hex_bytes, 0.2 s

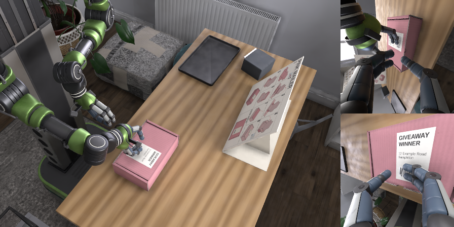R -88 994 598, 43 85 29, -33 45 -83, 25, tips 0 -22 145, 12 20 147, -12 21 147. L -201 932 649, 70 58 -41, -51 81 29, 14, tips 0 16 146, 12 -15 146, -12 -15 146. Base. Camera 1900, 3 80 60, 100 -3 0

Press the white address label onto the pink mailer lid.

7F9800802800800800CB5800800800800800800800800800800800800800800800E28800800800800800800800800800800800800
